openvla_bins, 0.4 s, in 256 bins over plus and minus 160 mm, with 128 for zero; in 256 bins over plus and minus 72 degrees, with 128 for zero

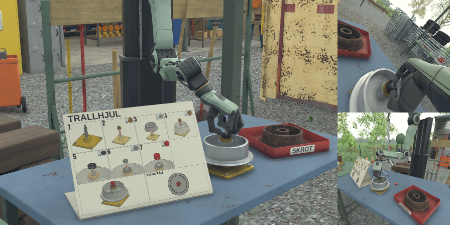R 196 80 1626, 3 97 24, 93 6 -35, 9, tips 19 35 130, 25 73 131, 8 53 78, -13 50 70. Base. Camera 614, 0 -97 -25

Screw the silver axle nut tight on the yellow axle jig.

127 128 128 128 155 135 0 129 128 127 128 128 128 128 129 127 128 130 127 128 128 128
